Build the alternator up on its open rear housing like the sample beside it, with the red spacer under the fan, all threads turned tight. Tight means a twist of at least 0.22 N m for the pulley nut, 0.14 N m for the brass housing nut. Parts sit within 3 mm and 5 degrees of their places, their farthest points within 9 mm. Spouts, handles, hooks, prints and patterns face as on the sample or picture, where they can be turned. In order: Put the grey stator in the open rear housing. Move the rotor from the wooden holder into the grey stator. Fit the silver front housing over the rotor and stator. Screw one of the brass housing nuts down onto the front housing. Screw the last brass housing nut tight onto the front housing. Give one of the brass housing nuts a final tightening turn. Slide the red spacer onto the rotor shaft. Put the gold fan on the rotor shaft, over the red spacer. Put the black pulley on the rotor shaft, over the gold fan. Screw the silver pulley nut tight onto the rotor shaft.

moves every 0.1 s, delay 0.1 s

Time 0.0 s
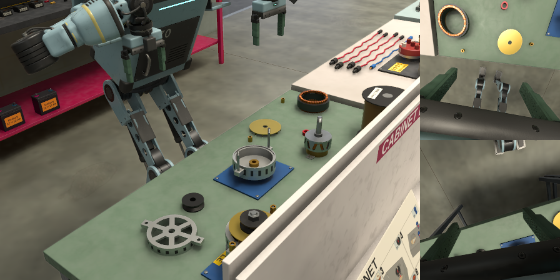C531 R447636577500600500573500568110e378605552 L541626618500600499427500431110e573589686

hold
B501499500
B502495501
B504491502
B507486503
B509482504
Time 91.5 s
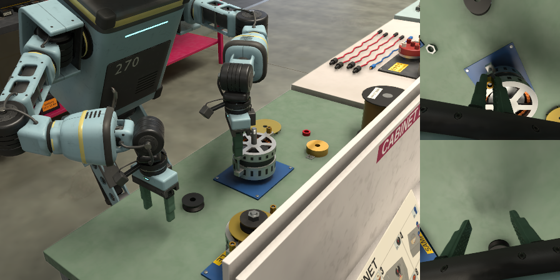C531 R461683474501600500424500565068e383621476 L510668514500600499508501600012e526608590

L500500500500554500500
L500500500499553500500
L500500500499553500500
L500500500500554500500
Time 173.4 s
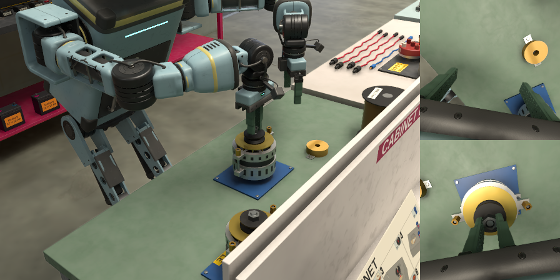C531 R523660529500600501421500439021e451611502 L557660584500600500511500401110e554602661

R500499499499554500500e500501500
R500499500499553500500
R500499500499553500500
R500499500499554500500e500501500
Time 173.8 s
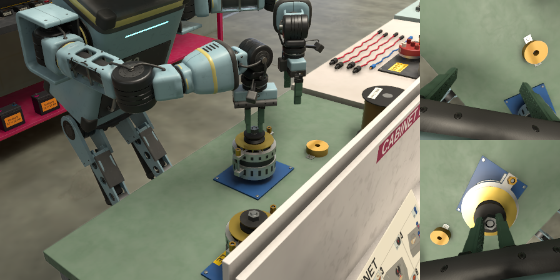C531 R523660528500600501401500514021e451612502 L557660584500600500511500401110e554603661

R501499500499554500500
R501499499499553500500
R501499499499553500500
R501499499499554500500e500501501
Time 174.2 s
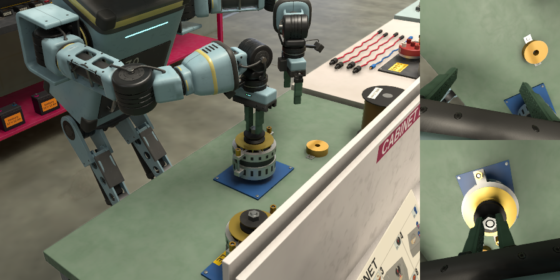C531 R523660529500600500442500581021e451614502 L557660584500600500511500401110e554603661

R501499499499554500500
R501499499499554500500
R501499499499554500500
R501499499499554500500e501502502
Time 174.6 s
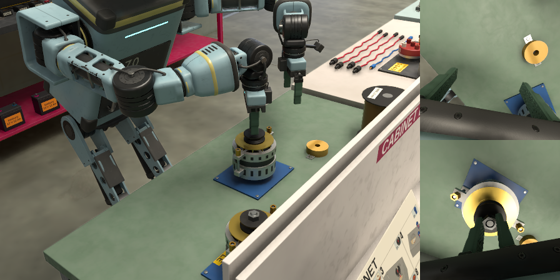C531 R523660529500600500519500598021e451616503 L557660584500600500511500401110e554603661

R501499499499553500500
R501499499499554500500
R501499498499554500500e501503502
R501499498500554500500
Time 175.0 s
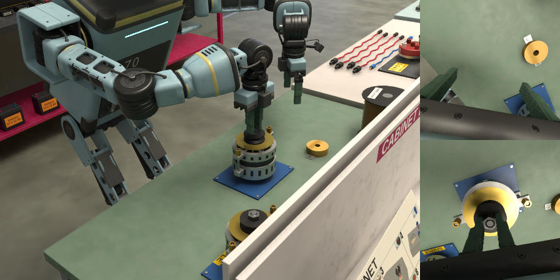C531 R523660529499600500584501555021e451617504 L557660584500600500511500401110e554603661

R501498498499554500500
R501498498499553500500e501503502
R501498498499554500500
R501498498499554500500
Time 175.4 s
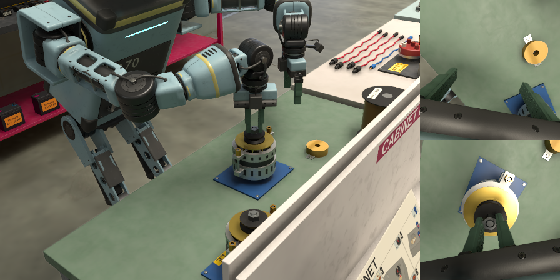C531 R523660529499600500597501478021e452620505 L557660584500600500511500401110e554603661

R501498498499554499500
R500498498499550499500e500503501
R500498498500531500500
R500498498500511500500
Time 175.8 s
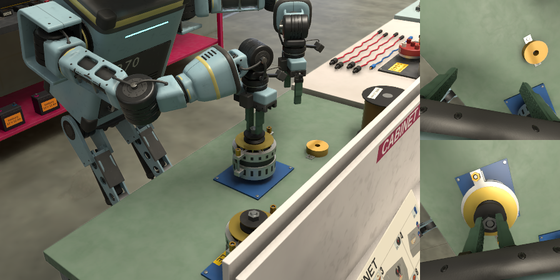C531 R523660529499600501563501422021e452622506 L557660584500600500511500401110e554602661

hold
hold
R500498499499500500516
hold
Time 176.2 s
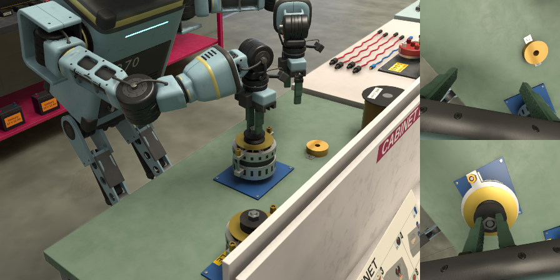C531 R523659528499600500561501421037e452622506 L557660584500600500511500401110e554602661

hold
hold
R500500500501488500500
R500500500501467500500
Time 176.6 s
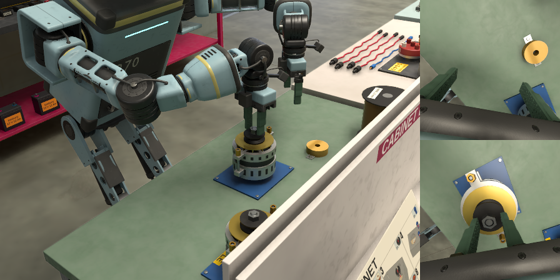C531 R523659528499600500566501425037e452621506 L557660584500600500511500401110e554603661

R500500500500452500500
R500500500500447500500
R500500500500446500500e499492496
R500500500500446500500
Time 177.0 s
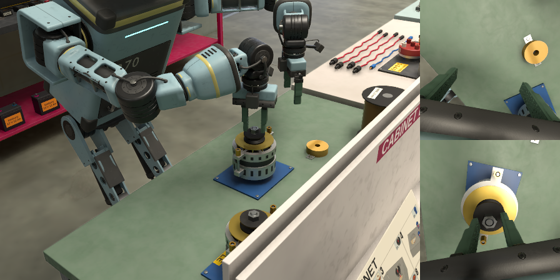C531 R523660528499600500600501492037e452619505 L557661584500600500511500401110e554603661

R500500500501446500500
R500500500501447500500
R500500499500447500500e500493498
R500500500500446500500
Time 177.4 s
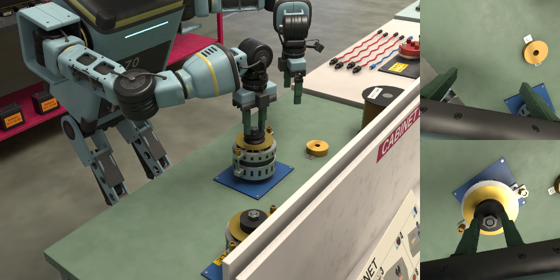C531 R523660528500600500575500566037e451617503 L557660584500600500511500401110e554603661

R500500500500446500500
R500501500500447500500
R500500500500447500500e500493498
R500499500500447500500
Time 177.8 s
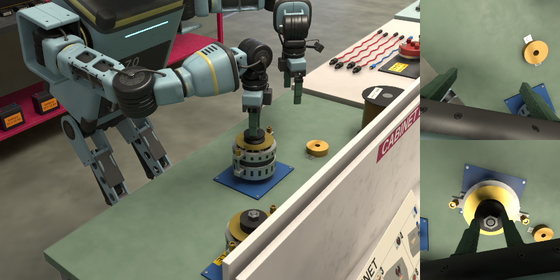C531 R523660528500600500504500600037e451614503 L557661584500600500511500401110e554603661

R500499500500447500500
R500500500500446501500
R500500500500446501500
R500500501500446500500e500495499
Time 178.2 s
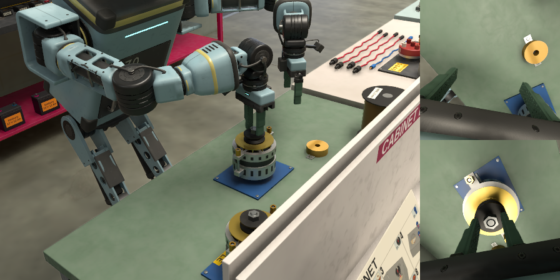C531 R523659528500600500431500572037e451613503 L557660584500600500511500401110e554602661

R500500500500447500500
R500500499500447500500
R500500500501447500500
R500500500501446500500e500495499
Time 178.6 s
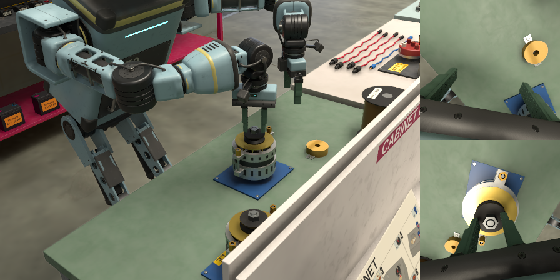C531 R523659528500600500400500500037e451612502 L557660584500600500511500401110e554602661

R500500500500446500500
R500500500500447500500
R500500500500447500500
R500500500500446500500
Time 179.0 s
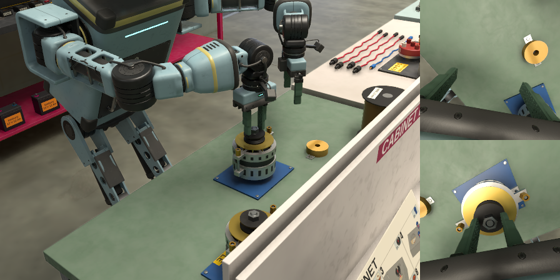C531 R523659528500600500430500428037e451610502 L557660584500600500511500401110e554602661

R500500500500458500500e500496499
R500500500500480500500
hold
hold
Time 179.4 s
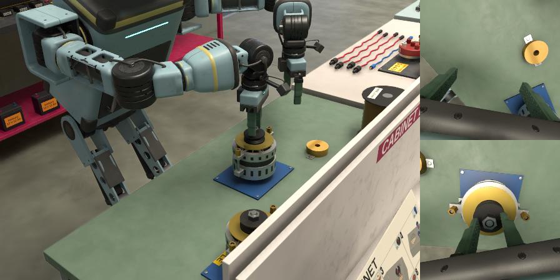C531 R523659528499600500462500407037e451609502 L557660584500600500511500401110e554603661

hold
R500500500500500500463
hold
hold
hold
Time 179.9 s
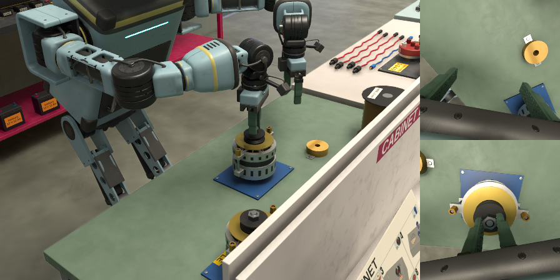C531 R523659529500600500462500407021e451609502 L557660584500600500511500401110e554603661

R500500499500512500500
R500500499500534500500
R500500499500549500500
R500500499500553500500e499501500
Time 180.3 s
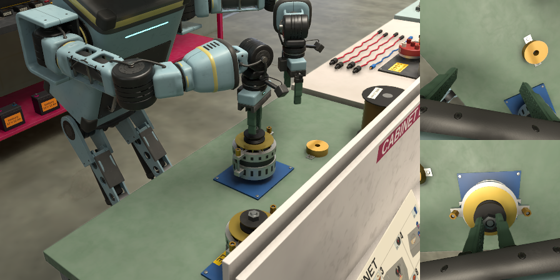C531 R523659529500600500434500425021e451611502 L557660584500600500511500401110e554603661

R500500500500553500500
R500500500500553500500
R500500500500553500500
R500500500500553499500e500501499
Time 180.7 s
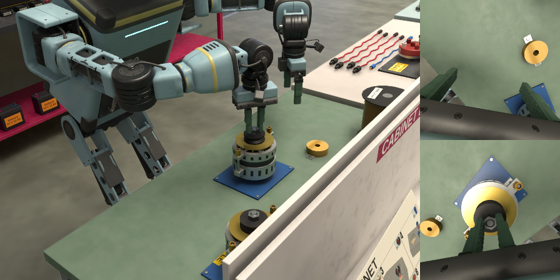C531 R523660528499600500400499494021e451612502 L557660584500600500511500401110e554602661

R501500500500554499500
R501500500500554499500
R501500500499553499500
R501499500499553499500e500501500
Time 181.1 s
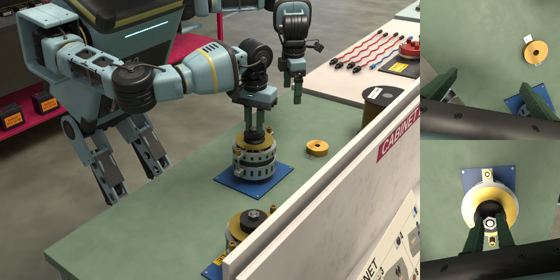C531 R523660529499600500427499568021e451613503 L557660584500600500511500401110e554602661

R501499499499554499500
R501499499499554499500
R501499499499553499500
R502499499499553499500e501501501
